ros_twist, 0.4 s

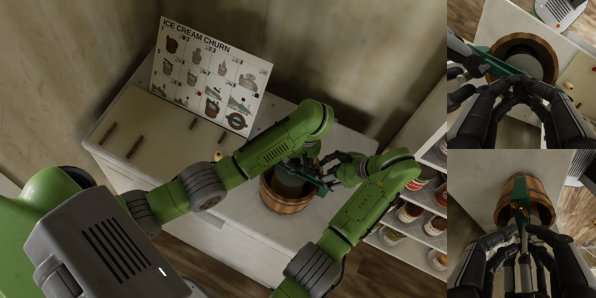R 625 -76 270, -8 54 -84, -99 -14 0, 12, tips 18 -14 147, 18 14 147, -18 15 147, -18 -14 147. L 605 5 253, 0 1 -100, -64 77 1, 0, tips 19 4 147, 18 -8 147, -18 -6 146, -18 7 147. Base. Camera 97 -167 1370, 32 29 -90, 66 -75 0

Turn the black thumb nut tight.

right_twist: {linear: {x: 0.000, y: 0.000, z: 0.000}, angular: {x: 0.00, y: 0.00, z: 0.00}}
right_gripper: {position: 0.012}
right_thumb: {thumb_x: 0.000, thumb_y: 0.000, thumb_z: 0.000}
right_index: {index_x: 0.000, index_y: 0.000, index_z: 0.000}
right_middle: {middle_x: 0.000, middle_y: -0.003, middle_z: 0.000}
right_ring: {ring_x: 0.000, ring_y: 0.000, ring_z: 0.000}
left_twist: {linear: {x: 0.000, y: 0.001, z: 0.000}, angular: {x: -0.01, y: 0.01, z: -2.24}}
left_gripper: {position: 0.000}
left_thumb: {thumb_x: 0.001, thumb_y: 0.004, thumb_z: 0.003}
left_index: {index_x: 0.000, index_y: -0.005, index_z: 0.004}
left_middle: {middle_x: 0.000, middle_y: -0.004, middle_z: 0.004}
left_ring: {ring_x: 0.000, ring_y: 0.005, ring_z: 0.005}
cmd_vel: {linear: {x: 0.000, y: 0.000}, angular: {z: 0.000}}
